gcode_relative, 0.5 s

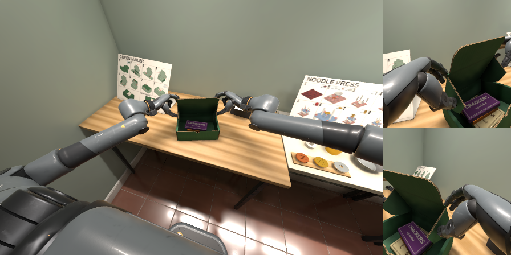R 648 64 959, -1 65 -76, 79 47 40, 50, tips 15 13 124, 26 79 125, 6 79 124, -13 40 67. L 581 245 952, 39 -53 -75, -89 -3 -45, 48, tips 16 -14 124, 26 -79 124, 6 -79 125, -13 -41 67. Head 18 47. Camera 126 25 1353, 65 21 -73, 31 -95 0

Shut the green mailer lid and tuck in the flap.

T1 G91 G1 X-16.9 Y-4.7 Z-30.0 A2.5 B-8.0 C-0.5 S47.0
T1 M100 (thumb) 1.3 0.3 0.2
T2 G91 G1 X-10.5 Y-3.1 Z-30.3 A1.8 B-5.8 C0.0 S48.4
T2 M100 (thumb) 1.4 -0.8 -0.1
